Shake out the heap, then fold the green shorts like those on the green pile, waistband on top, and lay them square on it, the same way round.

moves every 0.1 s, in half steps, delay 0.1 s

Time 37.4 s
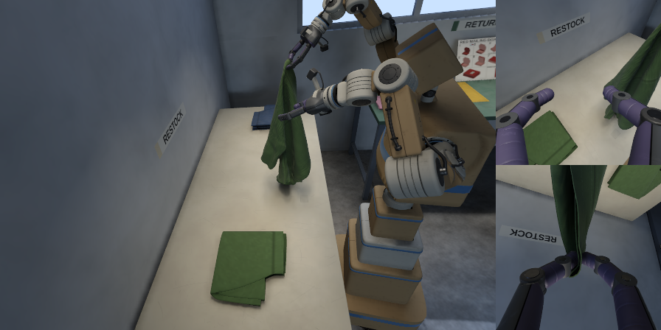C539 R527591506431571484523500403000t500494647i500509648e616577529 L519601436438550561570501571059t500538646i500462646e572601356

R503458502e497462495 L504458501e491464505
R504462501e496462499 L503460502e492466504
R506466502e496462512 L503466502e496466499
R505476504e494470518 L503476502e498474496
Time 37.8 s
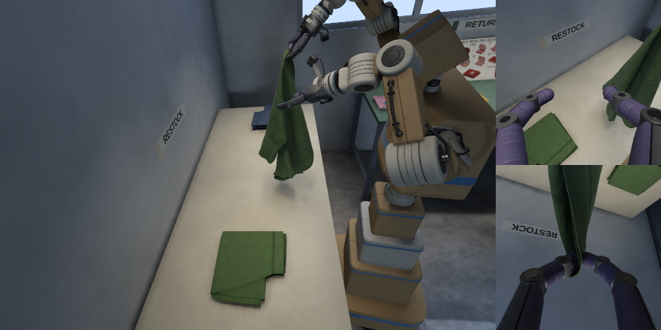C539 R526582506431571484523500403000t500494647i500509648e615568529 L519593436438550561570501571059t500538646i500462646e571593357

R505488504e494486511 L503486502
hold
hold
hold
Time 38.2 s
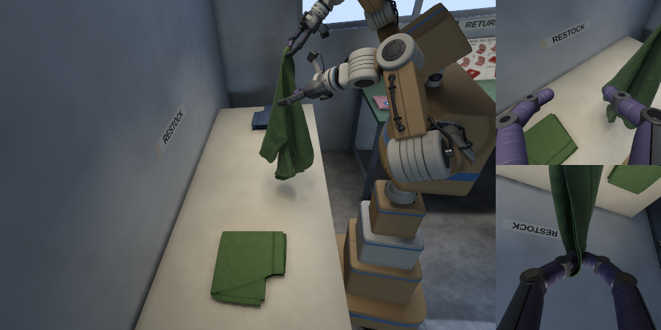C539 R526581507431571484523500403000t500494647i500509648e615564532 L518591436438550561570501571059t500538646i500462646e571589356

hold
hold
hold
hold
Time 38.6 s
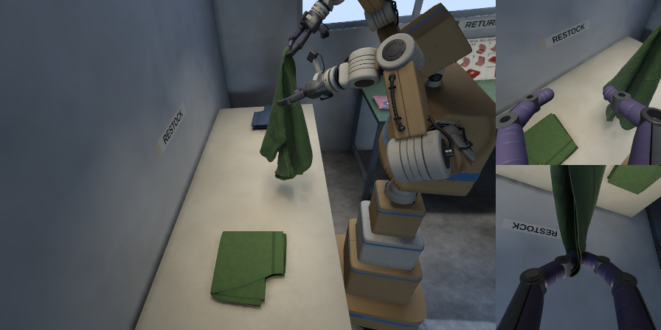C539 R526581506431571484523500403000t500494647i500509648e615564532 L518591436438550561570501571059t500538646i500462646e571589356

hold
hold
hold
hold
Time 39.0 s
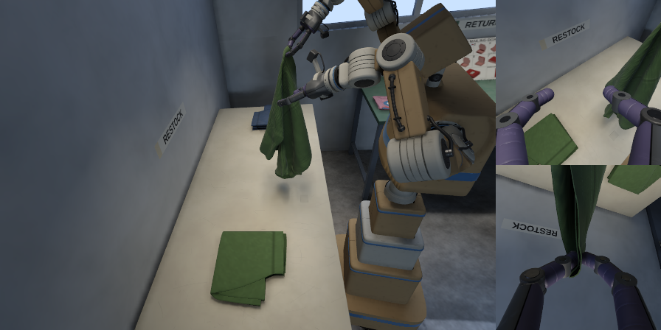C539 R526581507431571484523500403000t500494647i500509648e615564532 L518591436438550561570501571059t500538646i500462646e571589356

hold
hold
hold
hold
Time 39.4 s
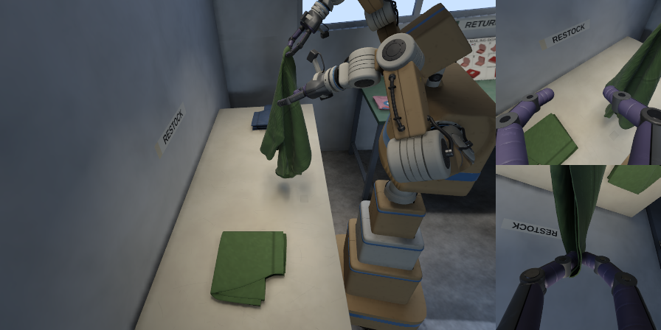C539 R526581507431571484523500403000t500494647i500509648e615564532 L518591436438550561570501571059t500538646i500462646e571589356

hold
hold
hold
hold
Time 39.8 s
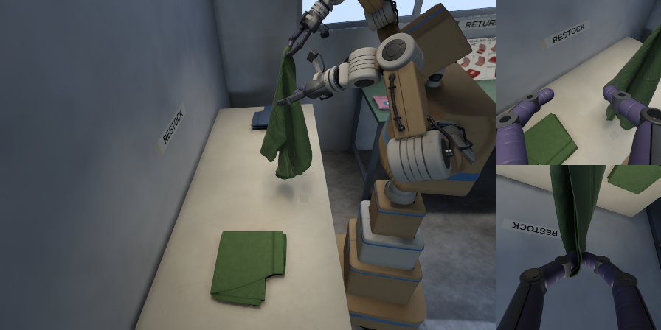C539 R526581507431571484523500403000t500494647i500509648e615564532 L518591436438550561570501571059t500538646i500462646e571589356

hold
hold
hold
hold
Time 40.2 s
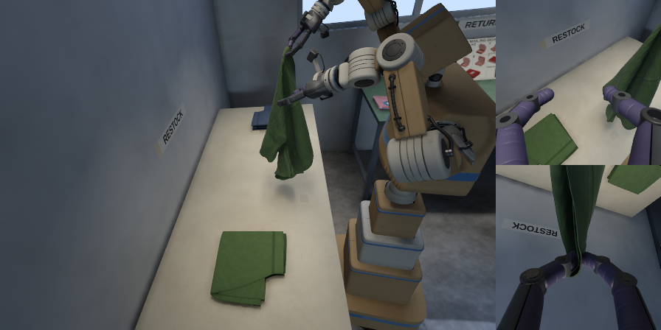C539 R526581507431571484523500403000t500494647i500509648e615564532 L518591436438550561570501571059t500538646i500462646e571589356

hold
hold
hold
hold
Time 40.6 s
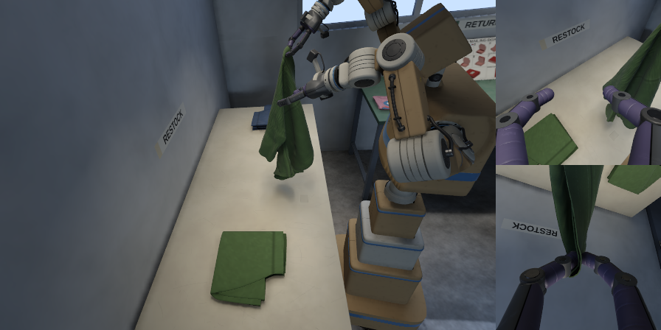C539 R526581507431571484523500403000t500494647i500509648e615564532 L518591436438550561570501571059t500538646i500462646e571589356

hold
hold
hold
hold
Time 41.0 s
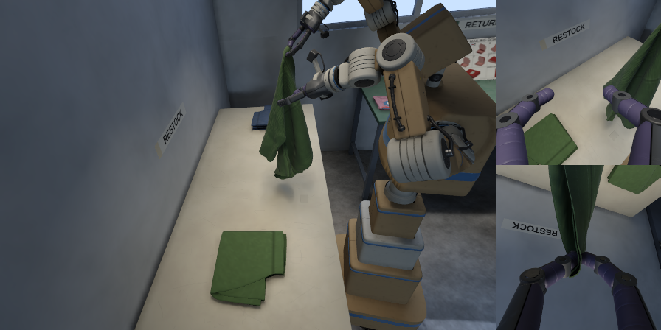C539 R526581507431571484523500403000t500494647i500509648e615564532 L518591436438550561570501571059t500538646i500462646e571589356

hold
hold
hold
hold
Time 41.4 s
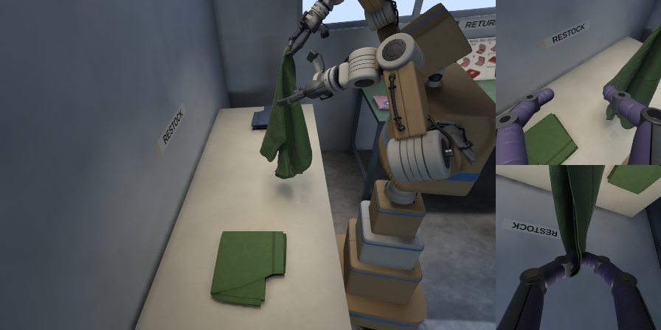C539 R526581507431571484523500403000t500494647i500509648e615564532 L518591436438550561570501571059t500538646i500462646e571589356

hold
hold
hold
hold
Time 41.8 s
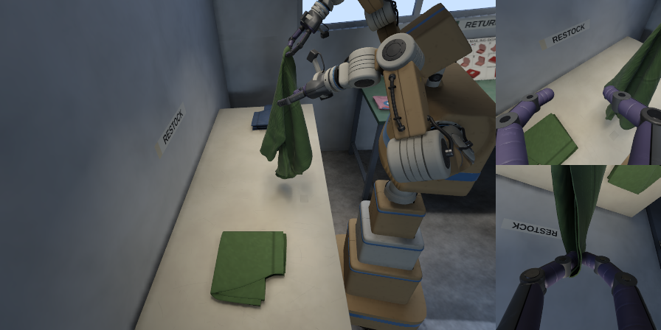C539 R526581507431571484523500403000t500494647i500509648e615564532 L518591436438550561570501571059t500538646i500462646e571589356

hold
hold
hold
hold
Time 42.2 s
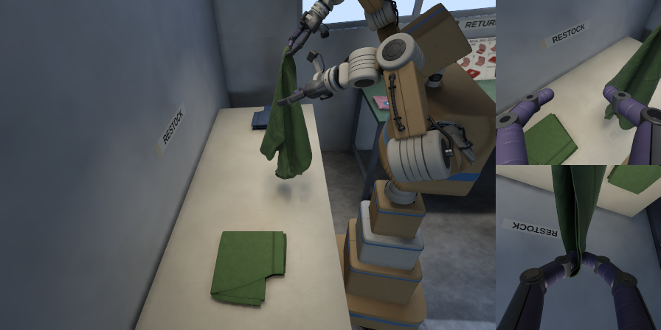C539 R526581507431571484523500403000t500494647i500509648e615564532 L518591436438550561570501571059t500538646i500462646e571589356

hold
hold
hold
hold
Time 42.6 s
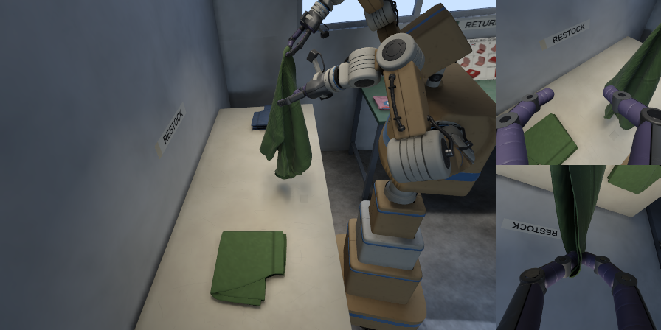C539 R526581507431571484523500403000t500494647i500509648e615564532 L518591436438550561570501571059t500538646i500462646e571589356

hold
hold
hold
hold
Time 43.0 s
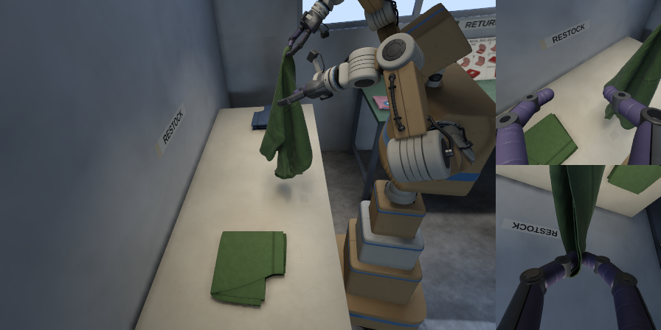C539 R526581507431571484523500403000t500494647i500509648e615564532 L518591436438550561570501571059t500538646i500462646e571589356

hold
hold
hold
hold
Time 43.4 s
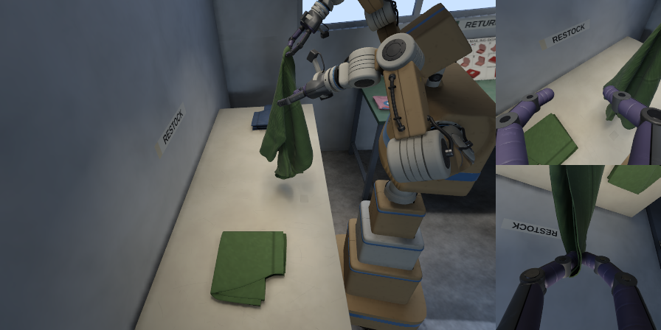C539 R526581507431571484523500403000t500494647i500509648e615564532 L518591436438550561570501571059t500538646i500462646e571589356

hold
hold
hold
hold
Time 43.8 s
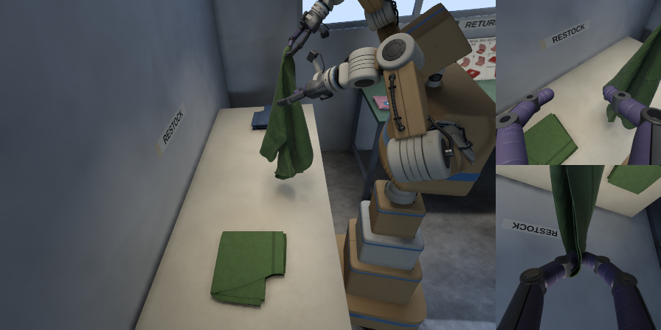C539 R526581507431571484523500403000t500494647i500509648e615564532 L518591436438550561570501571059t500538646i500462646e571589356

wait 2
R505498504497502500500 L503498500502498497500
R503498502496504499500 L497502498507496495500
R503498502493508499500e499500502 L491506495512490491500e505508487
R502498501490512500500 L485510490517486488500e512508479
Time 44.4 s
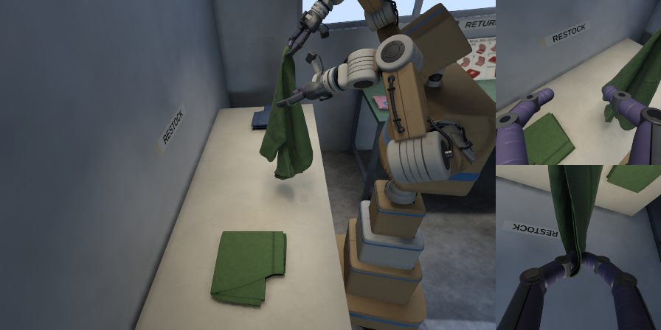C539 R526581507431571484521498402000t500494647i500509648e615564532 L517591436438550561568496573059t500538646i500462646e571590356

R502498501487514500500 L483512486524484486500e514512476
R500500503484516500500e501500511 L480516487526482483500e513518474
R499500502484516500500 L480520487526480483500e505520481
R500498503484516500500e502498507 L480520490526478483500
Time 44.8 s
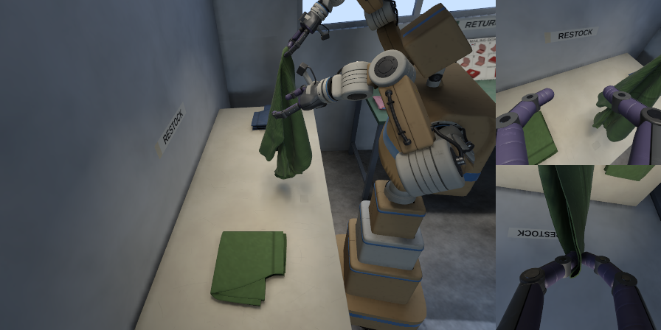C539 R525581507430570485510488401000t500494647i500509648e615564534 L513595432436547561557475579059t500538646i500462646e574592351

R499496504484518500500 L480522490528480481500
R500498503484518500500e502500501 L482522491528480481500
R499498502483516499500 L482524494526480483500
R499498502483516499500e499500502 L486524499526480483500
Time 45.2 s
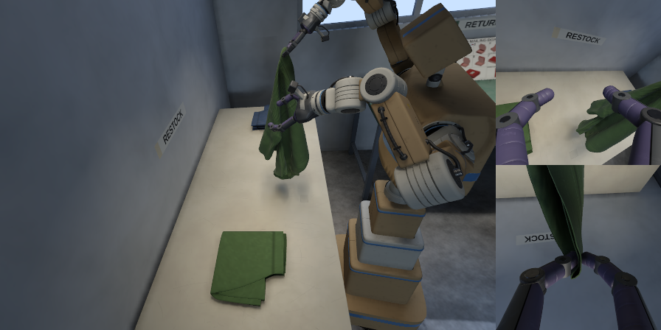C539 R524581507428568486497477403000t500494647i500509648e616563535 L507600430433543560539452579059t500538646i500462646e573597348

R499498502484516500500 L487524500528480484500
R500498503484516500500 L488526503529480482500
R500500503484516500500 L489528504529484482500
R499498502484516500500 L488530506529486482500
